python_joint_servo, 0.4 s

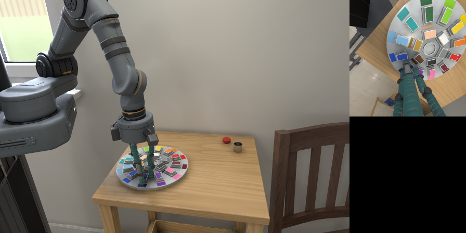R joints -64 115 42 115 -4 25 147, 354 -129 33, 3 -2 -100, 44 90 0, 30. Torso joints 759. Base. Camera 307 -753 500, 22 89 -41, 97 -26 -4
arm.servo_j([-1.112, 2.002, 0.725, 2.009, -0.065, 0.435, 2.559])
arm.gripper.move(0.030)
torso.move(0.759)
base.move(0.000, 0.000, 0.000)

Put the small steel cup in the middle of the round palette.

arm.servo_j([-1.121, 1.939, 0.697, 1.926, -0.116, 0.567, 2.562])
torso.move(0.761)
